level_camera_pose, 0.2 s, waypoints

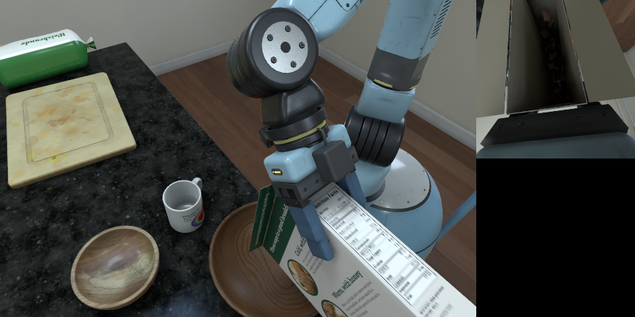R 126 339 187, 41 73 -54, 79 1 61, 60. Camera 1534, 0 74 67, 100 -1 0
R532585297541573446579501561060

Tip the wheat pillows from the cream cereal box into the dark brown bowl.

R524593305543559432584501554052
